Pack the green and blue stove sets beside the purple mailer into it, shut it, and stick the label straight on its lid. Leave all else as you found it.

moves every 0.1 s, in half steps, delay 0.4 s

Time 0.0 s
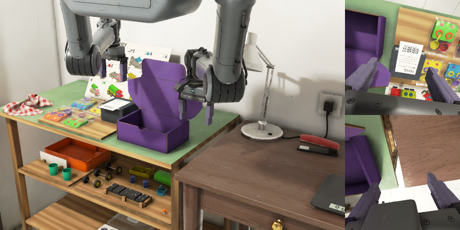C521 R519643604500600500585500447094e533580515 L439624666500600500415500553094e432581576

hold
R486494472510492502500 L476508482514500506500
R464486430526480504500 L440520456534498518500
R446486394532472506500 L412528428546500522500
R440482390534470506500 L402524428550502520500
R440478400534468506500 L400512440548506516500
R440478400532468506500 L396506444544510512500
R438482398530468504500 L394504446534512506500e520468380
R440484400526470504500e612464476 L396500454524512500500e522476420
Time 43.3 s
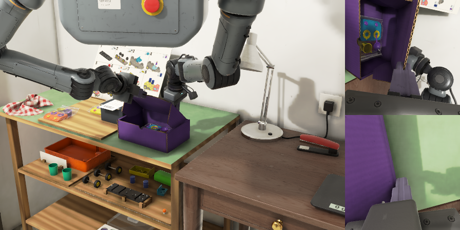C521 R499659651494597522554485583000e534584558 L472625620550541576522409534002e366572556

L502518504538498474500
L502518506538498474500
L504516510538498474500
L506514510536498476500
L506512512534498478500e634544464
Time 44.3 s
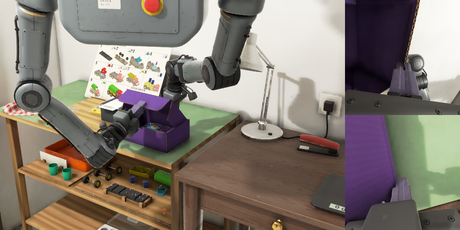C521 R499659651494597522554484583000e535584558 L472633621552460576478408467002e403595542

L500500502
L500500502500500500509
L502508504498500502500
L502514506492500506512
L504516508480500512500
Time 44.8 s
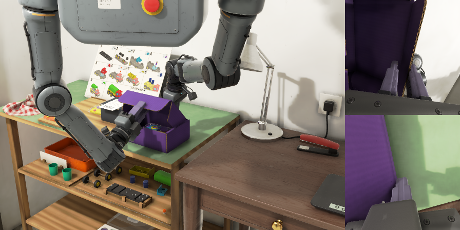C521 R499659651494597522554485583000e534584557 L473634621549456575476410463021e416597539

L500522506470500520509
L498528500462500526500
L498528496458500528508
L498528494456500528500
L498524494456500528500
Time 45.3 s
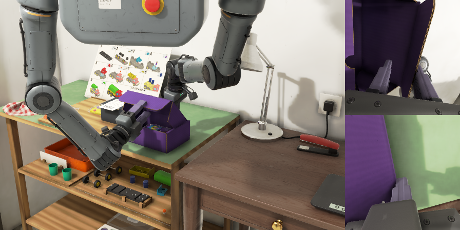C521 R499659651494597522554485583000e535584557 L474637623552467579482405473049e409596541

L498522494458502528500
L498520494458502528500
L498518494456500528500
L498514496458500526500
L498512496462500524500
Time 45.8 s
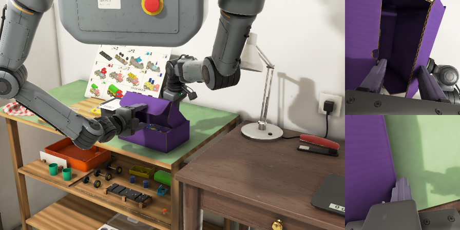C521 R499659651494597522554485583000e535584557 L472645621554519582510402516061e379585548

L496512496468500522500
L498516498478500514500
L500518504486498508500
L502518506
L502518506
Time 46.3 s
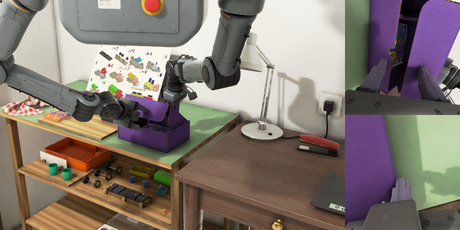C521 R499659651494597522554485583000e535584557 L471648619545556569531417547060e372579553

L502514506
hold
hold
L508506514
L512510520e514504516
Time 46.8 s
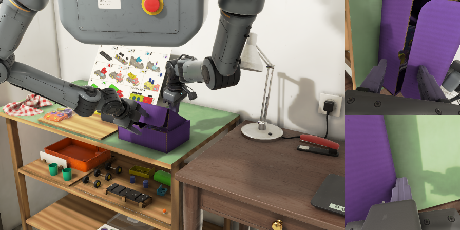C521 R499659651494597522554485583000e534584557 L471652618542564564536423553060e372578555

L510514518
L506516512
L504518506
L502520506
L502520504
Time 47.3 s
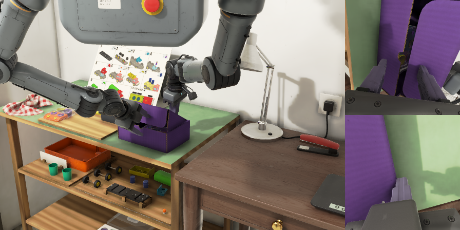C521 R499659651494597522554485583000e535584557 L472653620542564564536423553060e374578556

L502520504
L502520504
L502516502
L498510498
L492504490
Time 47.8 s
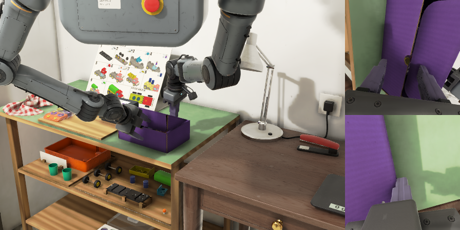C521 R499659651494597522554485583000e535584557 L472658620542564564536423553060e376580556

L488500486
L490500486
L494500494
L498500498
hold
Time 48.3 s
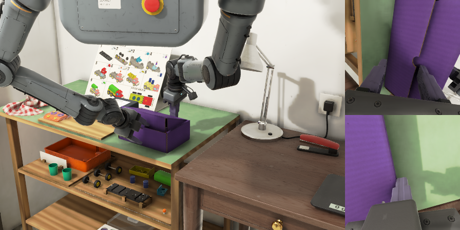C521 R499659651494597522554485583000e535584557 L470661617542564564536423553060e376580555

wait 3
L500500502
hold
L500500502
hold
hold
L478482500502500498495
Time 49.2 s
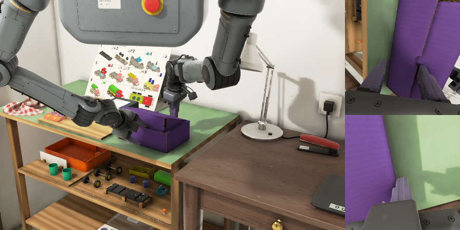C521 R499659651494597522554485583000e534584557 L469661616542564565535423554060e375580554

L450466504504500496500
L418468532508500496495
L404476564512500492495
L406480578516500490495
L414486572516500490500
L424492572512498492495
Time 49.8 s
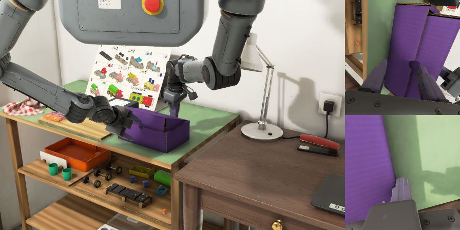C521 R499659651494597522554485583000e535584557 L462656617543562566534421552055e369576553

L436498574510498494500
L448502580510498494495
L456506578508500494500e516504528
L460508576508500494500
L464506570508498496495
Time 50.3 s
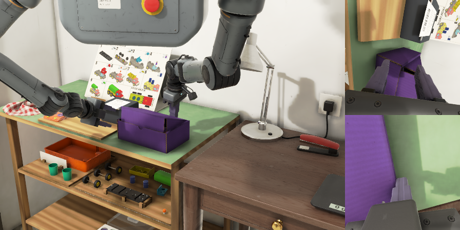C521 R498659651494597522554485583000e534584557 L436652640547548574526412540050e360566556

L480506538504498498495
L494502512500500500494
hold
hold
hold
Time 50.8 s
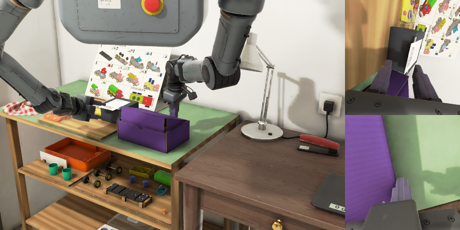C521 R499659651494597522554485583000e534584557 L426653658549541578521409534040e364568561

hold
hold
R502470504500502500500 L508502512514500492495
R502442502 L514502526528500482500
R492438480500502498500 L522502528532500480495
R474450450 L520498530530500482500
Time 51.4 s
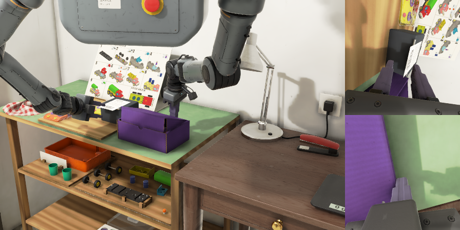C521 R499659651494597522554485583000e534584557 L426654658549541577522409535036e365568562

R456464434 L516500528528500482495
R452478430 L514498526528500482500
R462498442 L512500512518500488500
R474516458 L506504502506498496500
R480522474 L494502500502498500495
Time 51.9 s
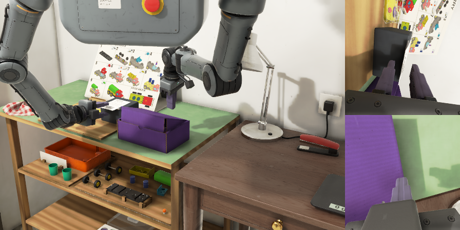C521 R493645642495597522555484582000e535589549 L430654666554510584505400508031e387583563

R488522486
R496526494 L500500502500500500495
R496532492
R498534494 L498500500500500500495
R498534496
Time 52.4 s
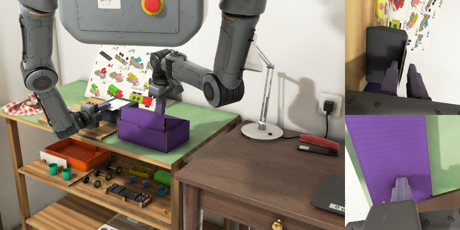C521 R486647632495597522555484582000e535592542 L432654667554499584500400500021e400588565

R500530498 L500500498500500500497
R500522498
R500512498 L500502500498500500497
hold
R500510498 L498500500500500500500
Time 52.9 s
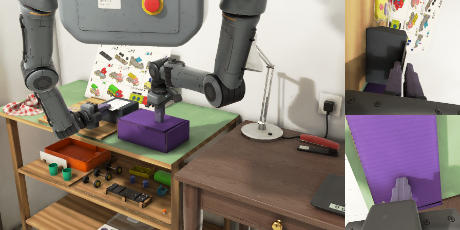C521 R485655631495597522555484582000e536592542 L432654668554499584500400499006e400588565

hold
L498498500
R500488498 L498476502
R500460500 L500448500
R500448518504492494500 L508440490
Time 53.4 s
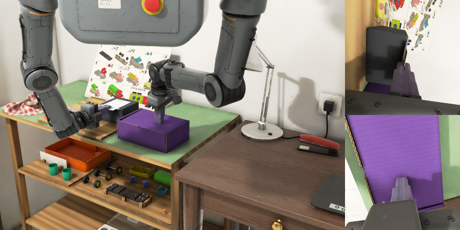C521 R485656631495597522555484582000e536592543 L432654667554500584500400500000e400587565

R504456534510482486500 L524450476
R508462542512476482500 L552470458
R508462542512476482500 L574488440500502500500
R506464542514476482500 L584498428
R506466542514478482500 L586502424
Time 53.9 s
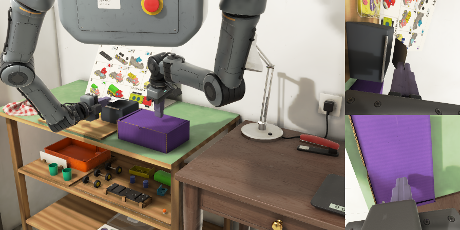C521 R485648633497597524551481584000e536591543 L433644666554500584500400500000e386583563

R504476528508486486500 L590502426
L590500426502502500500
R498500500500498500500 L590502424500504500500
L586502424
L558500450
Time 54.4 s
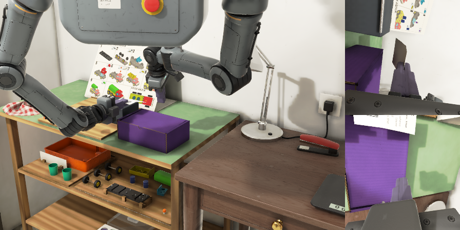C521 R487638645507593536527463589000e541586555 L454641648554500584500400500000e381583556

L522500484
R498498502
hold
R500502500 L500502500
R496522502 L500514498
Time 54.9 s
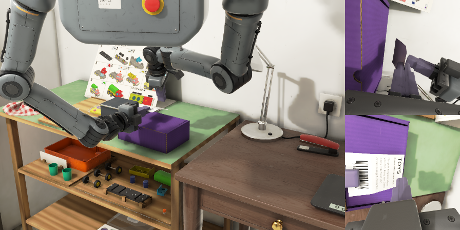C521 R488638645508593536525463589000e542585556 L475642631555500583500400500000e388589549

R492548506 L498530498
R494560504 L498540496
R496560502 L500540496
R498550500 L502526500
R500538500 L502510506
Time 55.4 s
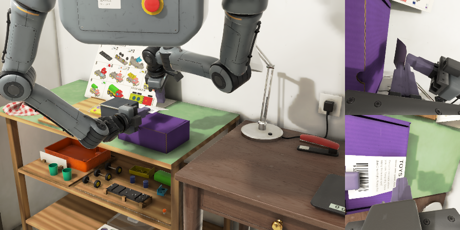C521 R487641646508593536525463589000e541585557 L474644631556500583500400500000e389589549

R500524500 L502500506500500500500
R500512500 L500500502500500500512
L500500498
hold
hold
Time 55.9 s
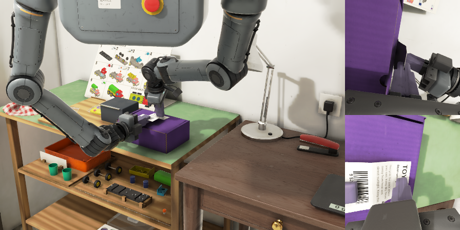C521 R486655646508593536525463589000e539584559 L475651631556500583500400500000e396592547

hold
hold
hold
L492496488
L482490474
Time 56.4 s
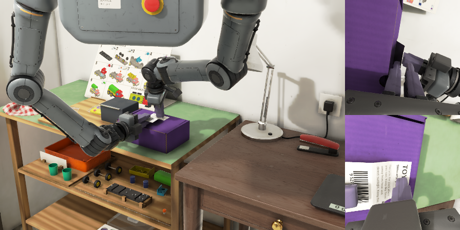C521 R486655646508593537525463589000e539584559 L475651631556500583500400500012e396592547

R500494496 L466484454
R498476492 L456476440e440480478
R482476472 L442468440
R466494452 L426458454502500500540
R470516460 L414456468502500500540
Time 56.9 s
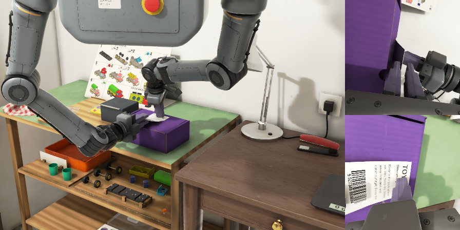C521 R486654646508593537525463589000e539584559 L471648626556500583500400500012e390590544

R488530484 L414460480500500498540
R500522500 L444472494500500498540
L480490500502502500540
R502492498 L500498500502500500540
R498474494 L502500498500500500540
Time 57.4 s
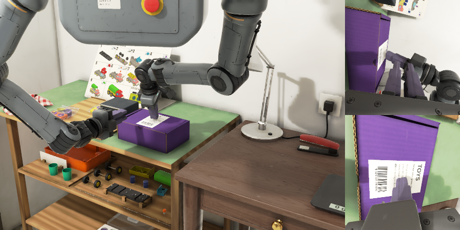C521 R480655638508593536525463589000e539586555 L450638614555500583500400500012e368579540

R482474474 L502500500500500500540
R466492452 L500500502500500500540
R472516458 L500502500500500500531
R490532482 L500502498
R500526500
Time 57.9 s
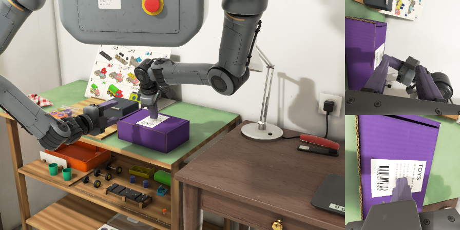C521 R479651636508593537525463589000e540587554 L448636614556500583500400500063e366577540

hold
R500506500
hold
hold
hold
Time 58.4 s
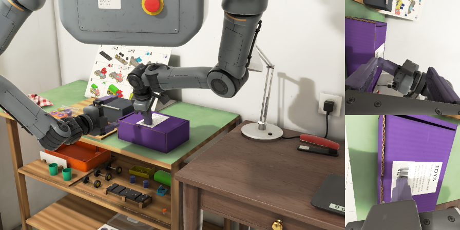C521 R475656630508593537525463589000e539587553 L448637614556500583500400500094e367577540

R500506500
L498500498
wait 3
R500470500
R502436498502502502500
R504426486504510506500
R510438468506518510540
R514458450508522512540
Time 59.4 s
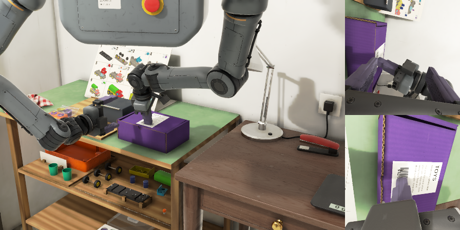C521 R475656630508593537525463589000e539587553 L448637614556500583500400500094e366577539

R516478440508524512540
R518486438508524512540
R516486438508524512540
R516486438510522512540
R516488444508520512540
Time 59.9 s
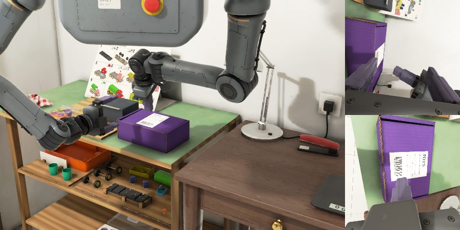C521 R477640623506591540538461584000e547590548 L448637614556500583500400500094e366577539

R512492466504514508540
R502498488500504502535
R498500500500500500500
hold
hold
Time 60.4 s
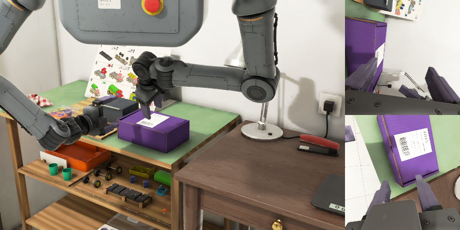C521 R482635605505588547561461569066e564588546 L448637614556500583500400500094e366577539

hold
hold
hold
hold
hold
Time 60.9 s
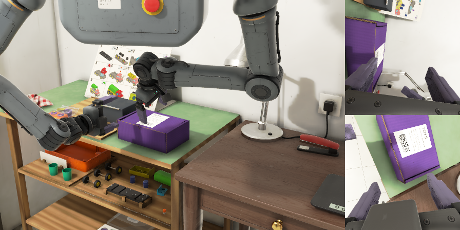C521 R482635605505588547561461568094e564588546 L448637614556500583500400500094e366577539

hold
hold
hold
hold
hold
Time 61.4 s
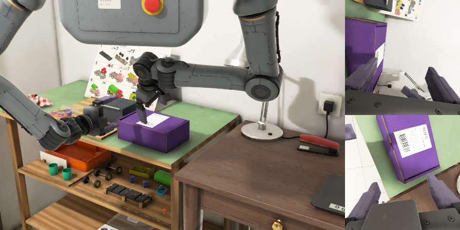C521 R482635605505588547561461568094e564588546 L448637614556500583500400500094e366577539

hold
hold
hold
hold
hold
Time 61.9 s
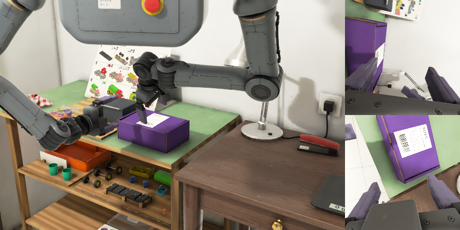C521 R482635605505588547561461568094e564588546 L448637614556500583500400500094e366577539

done
